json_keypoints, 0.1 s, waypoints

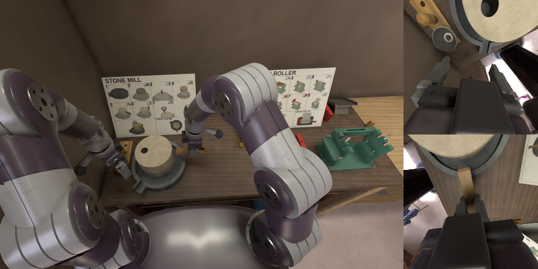R 396 7 143, -1 8 -100, 100 1 -1, 21. L 325 284 176, 0 0 -100, -68 -74 0, 94. Base. Camera 14 -3 799, 57 -4 -82, -6 -100 0
{"right": {"points": [397.3, -1.7, 262.2, 375.6, 7.2, 142.8, 416.3, 7.6, 142.3]}, "left": {"points": [325.4, 283.9, 296.3, 286.5, 242.3, 176.2, 363.8, 326.2, 176.3]}, "base": [0.0, 0.0, 0.000]}

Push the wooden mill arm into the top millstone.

{"right": {"points": [399.3, 27.1, 259.0, 389.3, 36.1, 139.3, 409.3, 36.2, 139.3]}, "left": {"points": [324.4, 284.9, 296.5, 285.3, 243.4, 176.5, 362.9, 327.0, 176.5]}, "base": [0.7, 0.4, -0.001]}
